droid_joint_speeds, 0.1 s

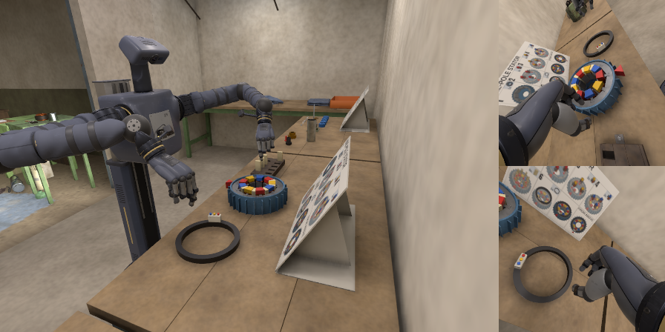R joints 119 88 -112 129 70 -68 45, 450 -350 167, 0 0 -100, 100 0 0, 18, tips 15 23 124, 15 70 126, 7 44 74, -10 41 66, -21 39 59. L joints 104 52 -106 107 112 -45 -26, 504 128 140, 2 -4 -100, -31 95 -4, 17, tips 15 -25 124, 15 -70 126, 6 -43 74, -10 -40 66, -21 -39 59. Torso joints 624. Base. Camera 861 -870 505, -36 86 -36, 93 37 -4

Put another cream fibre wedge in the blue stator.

[-0.01, 0.00, -0.01, 0.00, -0.01, 0.01, 0.00, 0.81, 0.000, 0.000, 0.000, 0.000, 0.000, 0.000, 0.000, 0.000, 0.000, 0.000, 0.000, 0.000, 0.000, 0.000, 0.000, 0.27, 0.71, -0.26, 0.31, -0.74, 0.04, 1.18, 0.82, 0.000, 0.000, 0.000, 0.000, 0.000, 0.000, 0.000, 0.000, 0.000, 0.000, 0.000, 0.000, 0.000, 0.000, 0.000, 0.003, 0.000, 0.000, 0.00]
